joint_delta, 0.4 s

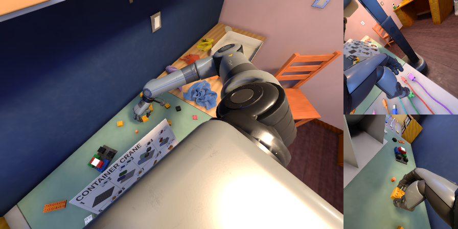R joints 47 63 -78 101 101 -34 -54, 490 -162 75, 1 1 -100, 13 99 1, 27, tips 17 24 123, 25 67 124, 6 67 124, -13 41 58. L joints -58 50 33 92 97 -96 -140, 17 580 106, -1 0 -100, 12 99 0, 50, tips 17 -13 124, 27 -80 125, 6 -80 124, -13 -40 67. Torso joints 779. Base. Camera 100 -45 737, 38 -34 -86, -66 -75 0

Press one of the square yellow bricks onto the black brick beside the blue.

R560445499534478427537485t501510498i500495499m500496498r500501498 L500500500499500500500500t500500500i500499500m500500500r500500500 B500500500
